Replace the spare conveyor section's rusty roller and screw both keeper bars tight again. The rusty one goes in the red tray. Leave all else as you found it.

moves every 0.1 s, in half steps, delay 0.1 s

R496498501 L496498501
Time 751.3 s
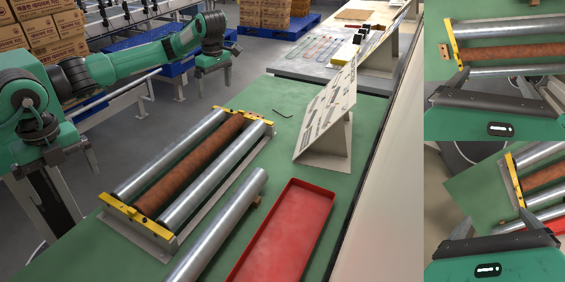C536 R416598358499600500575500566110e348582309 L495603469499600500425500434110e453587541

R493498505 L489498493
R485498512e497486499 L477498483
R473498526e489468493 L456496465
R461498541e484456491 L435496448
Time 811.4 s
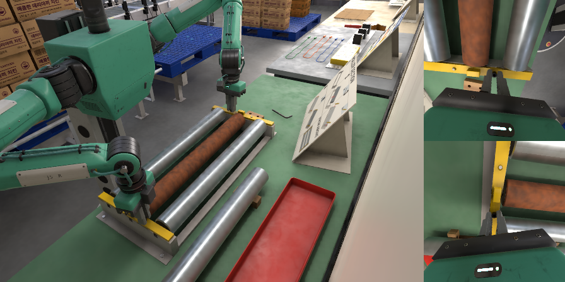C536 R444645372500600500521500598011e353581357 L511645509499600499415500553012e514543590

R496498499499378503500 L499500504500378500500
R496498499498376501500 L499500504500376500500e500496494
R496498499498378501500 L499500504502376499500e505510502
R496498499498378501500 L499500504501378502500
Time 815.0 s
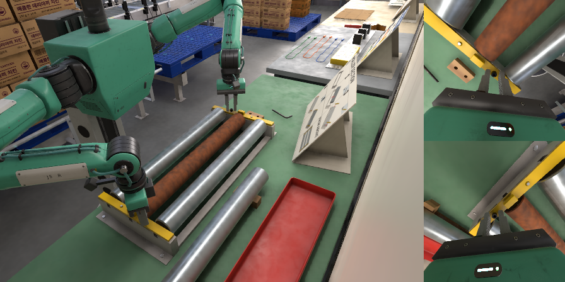C536 R443645372500600500479500598019e353581357 L510645509499600500401500513020e516549593

R499498503500622500500e504496499 L499498503500624500500e499492490
R498498501499622498500 L499498503500622500500
R498498501499622498500 L501498502499622498500
R499498503500624500500 L499500503499622498500
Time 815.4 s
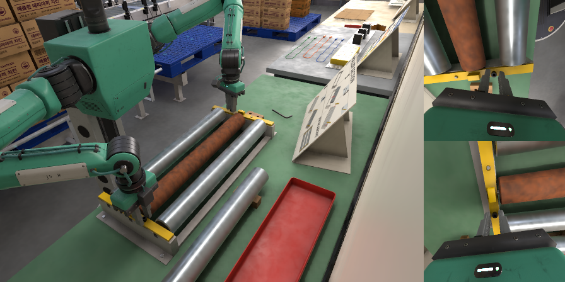C536 R443645371500600500563500578019e353581357 L511645510499600500448499585020e516549593

R499498503500622500500 L499500503500622500500
R499498503500624500500e506494498 L499498503500624500500e499496492
R499498503500622500500 L499498503500624500500
R501496502499622498500 L499498503500622500500
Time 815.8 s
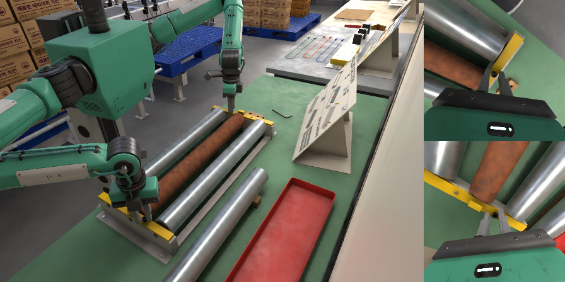C536 R443645372499600500600501500019e353581357 L511645510500600501534500594020e516549593

R499498503499622498500 L499500503500622500500
R499498503499616498480 L501498502500614500480
R499498503500574500500 L499498503500574500500
R499498503500528500500
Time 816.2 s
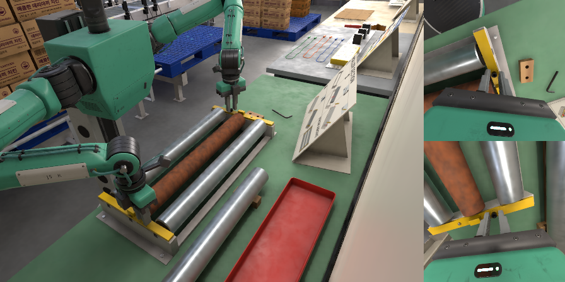C536 R443645372500600500567500426012e352581357 L511645510500600501592500538012e516550593

hold
R499498503500492500500 L499500503498492501500e502510499
R499498503500450500500 L499500503498450501500e501506497
R499498503500404500500 L499500503500406500500
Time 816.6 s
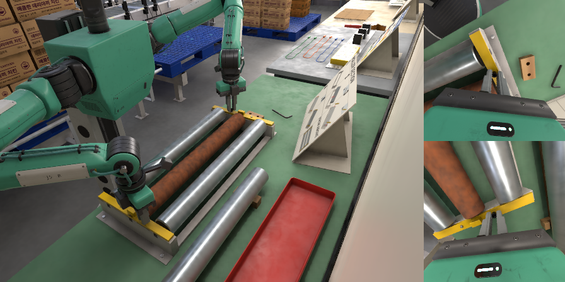C536 R443645372500600500567500426011e353581357 L511645510500600501592500539012e516551593

R499498503500382500500e504494499 L499500503500382500500e497488492
R499498503500378500500 L499500503500378500500
R499498503500376500500 L499500503500376500500e497488492
R499498503500376500500 L499500503500376500500
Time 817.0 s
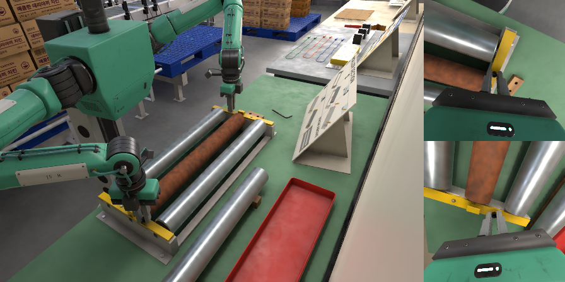C536 R444645371500600500600500501011e353581357 L511645509499600500532500595012e515548592

R497498503498378501500 L499500503500378500500
R497498503498378501500 L499500503500378500500e497486491
R496498501499376503500 L499500503500376500500
R496498501499376503500e506496500 L499500504500378500500
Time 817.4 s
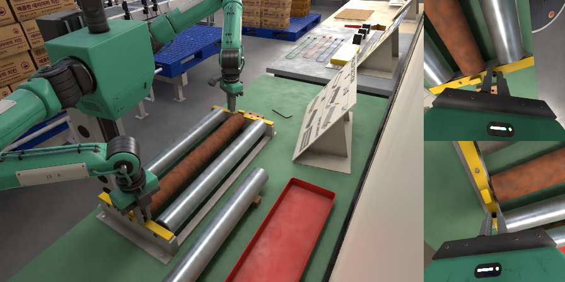C536 R444645372501600500562500579011e352581357 L511645509499600500446500584012e514545591

R496498501499378503500 L499500504500378500500
R496498501499378503500 L499500504500378500500e495482487
R496498499499376503500 L499500504500376500500
R496498499498378501500 L499500504500378500500e501502497
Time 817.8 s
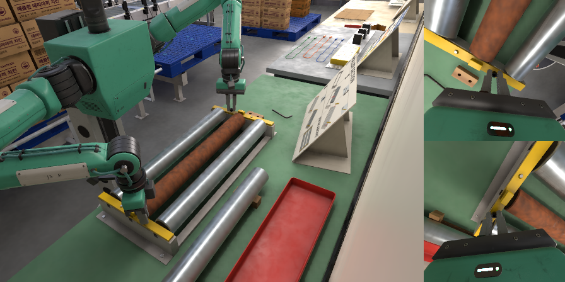C536 R444645372500600501477500597011e353581357 L511645509500600499401500511012e513540589

R496498499498378501500 L499500504500378500500e503510501
R496498499498378501500 L499500504500376500500
R497498499498378501500e506494498 L497500503500376500500e503504497
R497498499498378501500 L497498503500378500500e505512502
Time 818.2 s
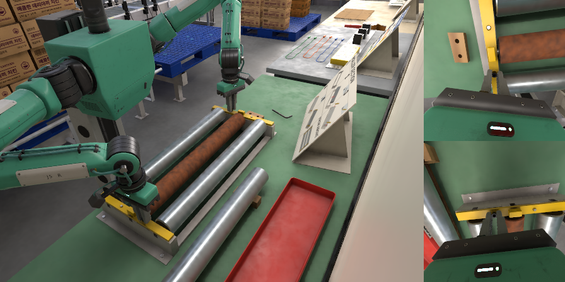C536 R444645372500600501410500543011e352581357 L511645509500600499429500429012e512539588

R497496499498378501500 L499498504501378502500
R497498499498378501500 L499498503501378502500e504506499
R497498499498376501500 L497498503500376500500e504510501
R499498498497376499500 L499500503499376498500
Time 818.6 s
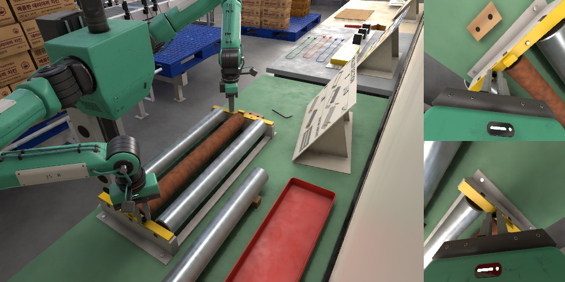C536 R443645372500600501410500457011e353581357 L511645509500600500510500401012e513540588

R499498498499376498500 L499500503500376500500
R497496499500386500500 L497498503500386500500e495486487
R500494500498428501500 L498496501500428500500
R500494500 L499496503500472500500
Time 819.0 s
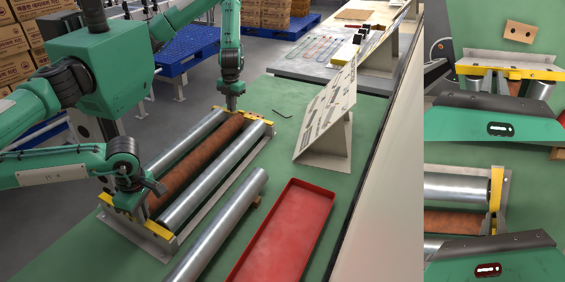C536 R443645372500600501472501404011e352581357 L511645510501600501581500441012e512537586

L499496503
hold
R500496500
hold
R500496500500500500514 L499498503500500500515
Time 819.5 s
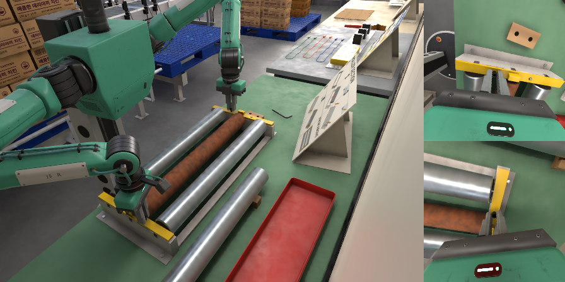C536 R443644372500600500476500403011e352581357 L511644510500600501584500445012e512537586

R499498503500500500511 L499498503500500500510
hold
hold
R499494503 L499496503
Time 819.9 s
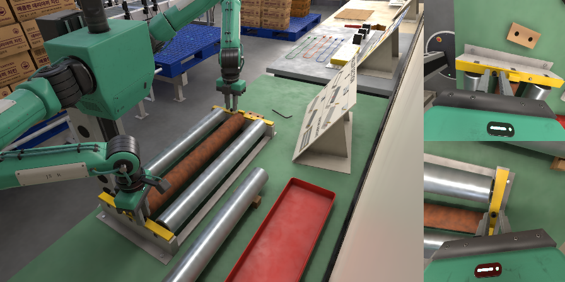C536 R443644371500600500476500403022e352581357 L511644510500600501584500445022e512536586

R499480503 L499486503
R499466503500506500522 L504474499498502501522
R494468506499534498500 L524472483e502504499
R487482511500564500500 L545478470500504500500e512520487
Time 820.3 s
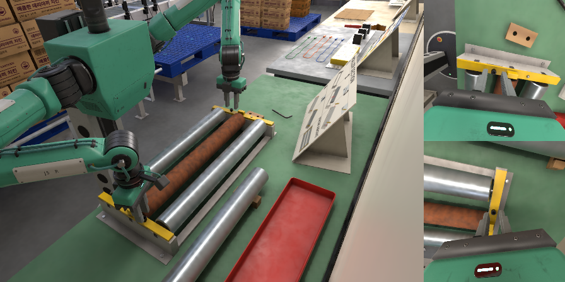C536 R443640372500600500472500404033e352580357 L512641509500600500583500445041e511535587

R481494513500590500500 L546490469e518530485
R482498515500606500500 L534498477500502500500e518530490
R480498515500612500500 L516500490e511518494
R479496518500614500500
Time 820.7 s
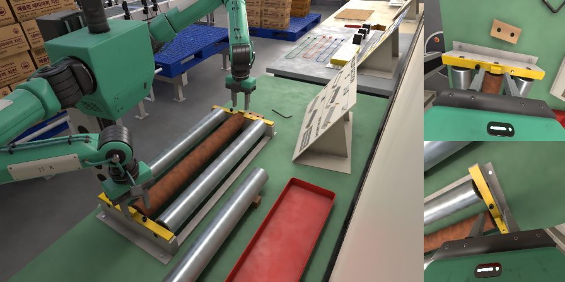C536 R440639374500600500418500443044e349581358 L520639503500600501582501443044e514540585

R476498517500614500500
R478498516500612500500
R482500515500602500500
R486498513500588500500
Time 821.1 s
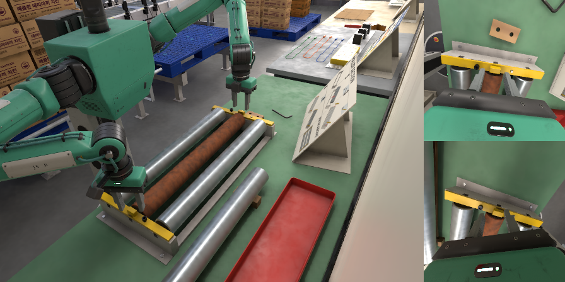C536 R436639377500600500402500520044e345582359 L520639503500600501582500443044e514541585

R489498510500564500500
R492498507500538500500
R495498504500518500500
hold
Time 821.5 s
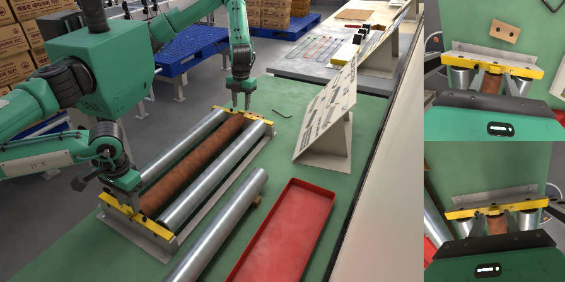C536 R434639378500600500418500557044e343582359 L520639503500600501582500443044e514541585

R499498503
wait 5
R499498504
hold
hold
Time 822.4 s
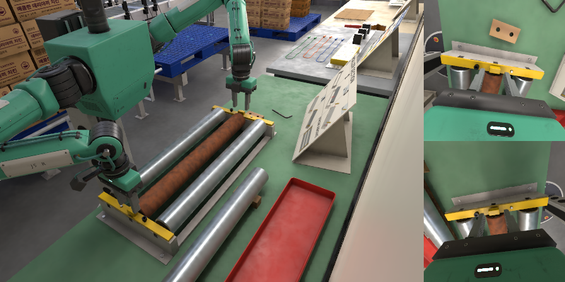C536 R434639379500600500418500558044e343582359 L520639503500600501582500443044e514541585

hold
R499510503 L501512502
R499524504 L503526501
R501532504 L503534501e513526495
R501530504 L501530502e512528498
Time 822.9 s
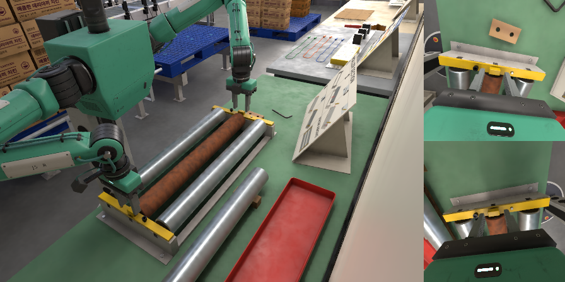C536 R434642379500600500418500558044e343582359 L520642503500600501582500443044e515542584

R499516504e506496498 L499518504
hold
L499498503
hold
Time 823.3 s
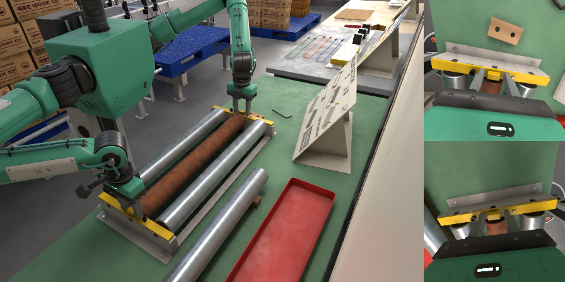C536 R434646379500600500418500558044e344582359 L521646503500600501582500443044e516545583

R501498502500500500460 L501498502498500501460
R501498502500500500460 L499498503498500501460
R499498503499500498462 L499498503500500500464
hold
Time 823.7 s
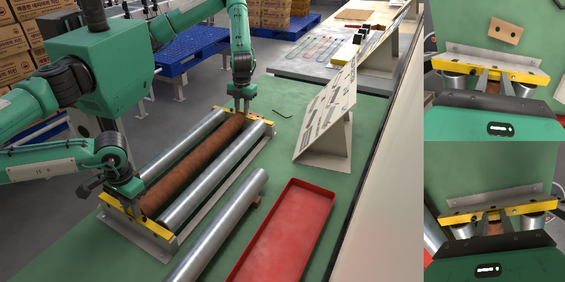C536 R434646379500600500418500558028e344582359 L521646503500600500582500443027e516545584

R497494503
R497484503 L499486503
R497470503 L499472503
R497456503 L498458501
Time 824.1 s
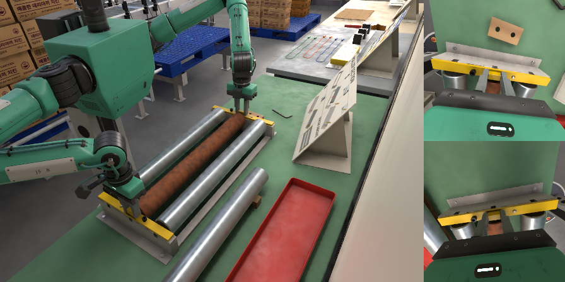C536 R434645379501600500418501558028e343582359 L521646503500600500582500443027e516545584

R496450501 L499452503e490488514
R490466489 L499452504
R480492473498500501500 L503452509
R468524456 L508454518499496498500
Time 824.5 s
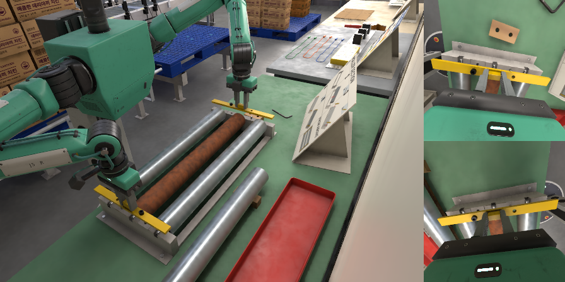C536 R433638378501600500418501558028e342582360 L521637503500600500582500443027e514542587

R459550444 L513464531499490498500
R456562441 L521484554500484500500
R460562446 L532502574500480500500
R474560467e486510507 L538514586500476500500e487526572
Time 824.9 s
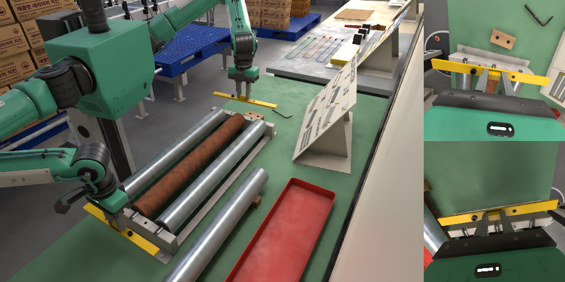C536 R425647367500600500418500558028e333583363 L524631509501600500586500448027e511539594

R488556485 L539518588500476500500
R497542499500500500500 L539522588500476500500
R497528503 L539520588500476500500
R499510503 L537520589500476500500e475504551
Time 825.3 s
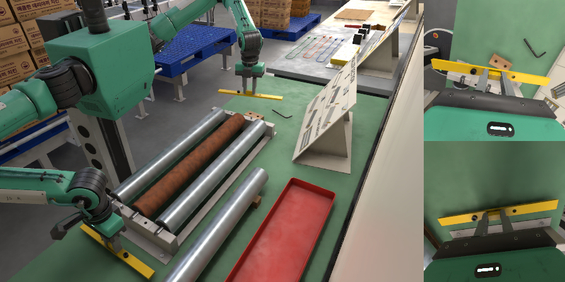C536 R422660362500600500418500558028e331585364 L532635527500600500593500464027e507544609

L539520588500476500500e476504546
L539520588500474500500
L538522586500474500500
L538522586499476498500
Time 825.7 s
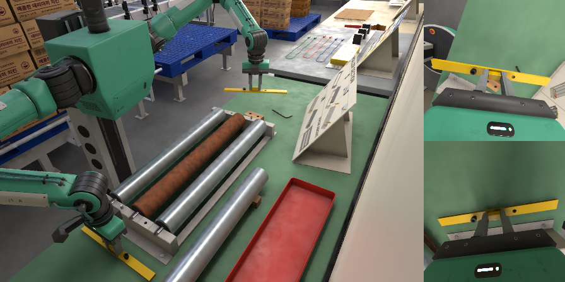C536 R422662362500600500418500558028e332584364 L540640545500600500598500482027e502547621

L537526582499478498500
L529542564502482499500
L517560543502488499500
L507564521500494500500
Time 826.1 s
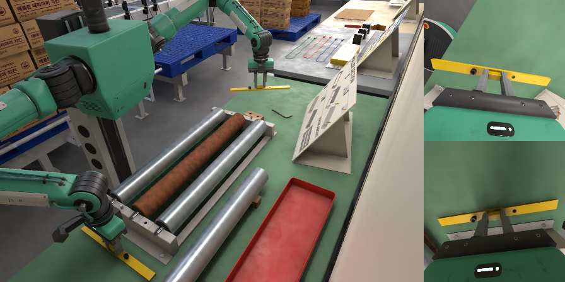C536 R422661362500600500418500558028e332584364 L548647562500600500600500498027e498553630

L500558506e521502474
L498540501
L497522499
L496510501
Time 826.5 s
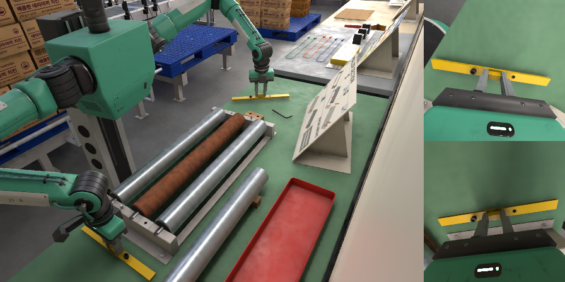C536 R422662362500600500418500558028e332585364 L549660564500600500600500500027e501554626

hold
hold
R498500501500500500516 L498502501500500500516
hold
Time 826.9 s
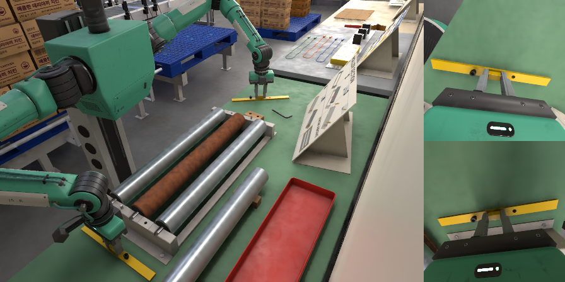C536 R422662362500600500418500558028e332585364 L549662564500600500600500500027e502555626

hold
hold
R499490503 L499492503
R499476503 L499484503
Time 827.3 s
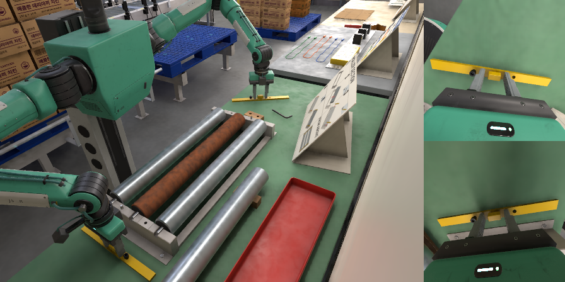C536 R422662362500600500418500558044e332585364 L549662564500600500600500500043e502555626

R499454504 L499470503
R503432509 L498454501
R515422524500500500533 L498450501
R534426550 L499462503
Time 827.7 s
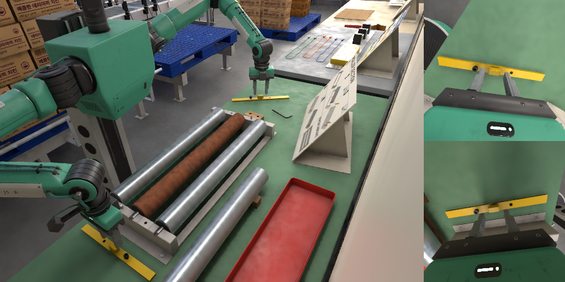C536 R423651363500600500419500558044e331584364 L549655564500600500600500500043e500553627

R548438572 L501478502
R560450587
R565462596500500500500e592476472
R567470602e607466473
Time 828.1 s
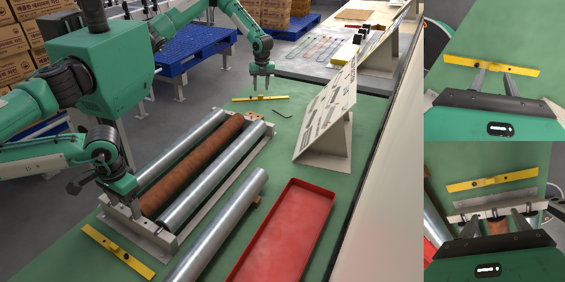C536 R434639378500600500418500558077e341583360 L549651564500600500600500500043e498551628

R567474602e615466477
R567482602
R568486603
R567488602
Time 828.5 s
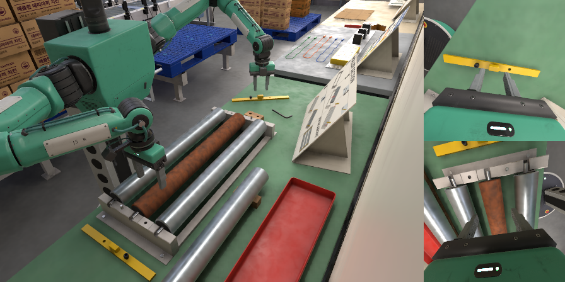C536 R449634400500600499418500558077e364576355 L549651564500600500600500500043e498551628

R567486602e636470512
R567486602502498499500
R567482602
R567478602
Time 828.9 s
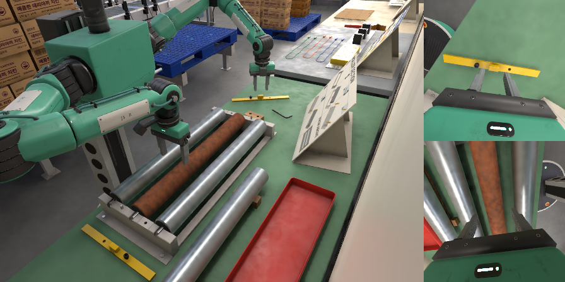C536 R463632421500600499418500557077e393570358 L549651564500600500600500500043e498551629

R559494592e614486543
R549524574e595498541
R532544548
R512544521
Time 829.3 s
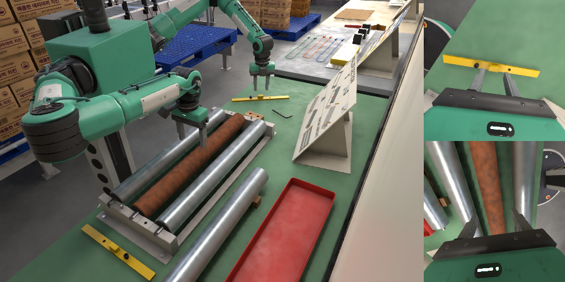C536 R476633439499600499418500557077e417567366 L549651564500600500600500500043e498551629

R499530504
L496496499
R497502499
hold
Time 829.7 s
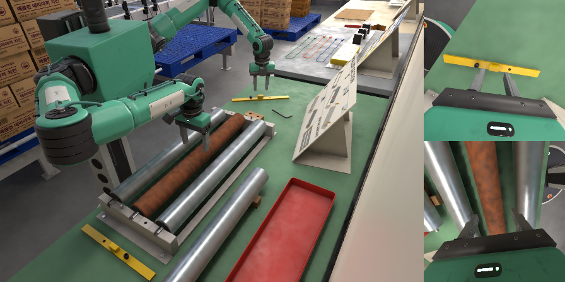C536 R476639440500600500418500557077e421571368 L549651564500600500600500500043e498551629

hold
hold
R497498497
R496498495 L495496498
R494498496
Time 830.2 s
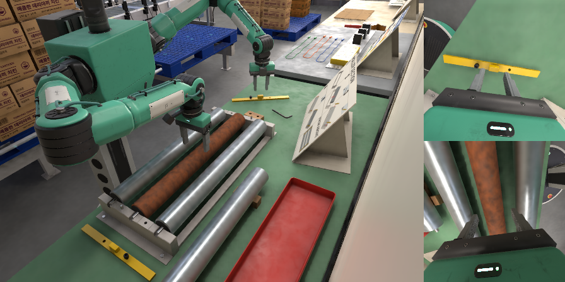C536 R477639440500600500418500557077e421571368 L549651564500600500600500500043e498551629

L497496497
R497500499
hold
hold
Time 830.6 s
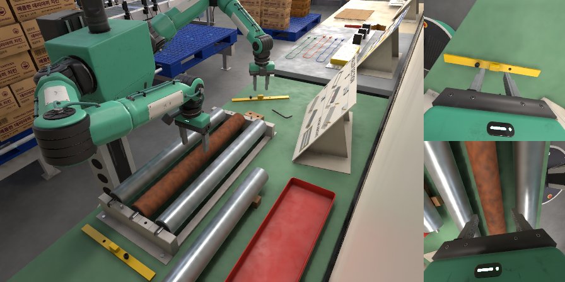C536 R476639440500600500418500557077e420571367 L549651564500600500600500500043e498551629

R499508498
R501522497
R501540497502502499500
R502552499
